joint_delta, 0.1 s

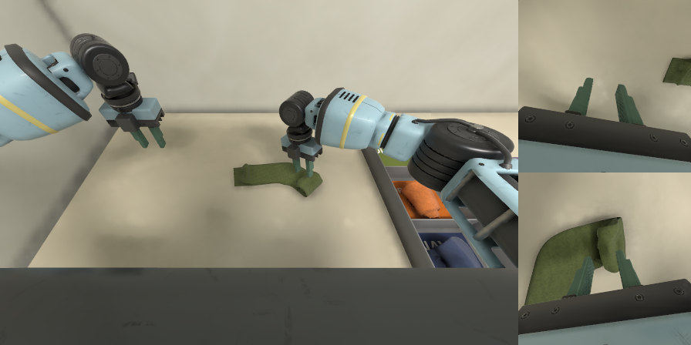R joints 100 17 -92 69 83 -100 98, 528 -143 861, -23 -23 -95, -66 -68 32, 36. L joints 102 48 -74 94 83 -99 45, 531 287 984, 1 0 -100, 1 -100 0, 36. Torso joints 445. Base. Head 0 54. Camera 165 0 1349, 59 0 -81, 0 -100 0

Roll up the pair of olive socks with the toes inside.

R501577528622484552539501 L500500500501500499501500 B500500500
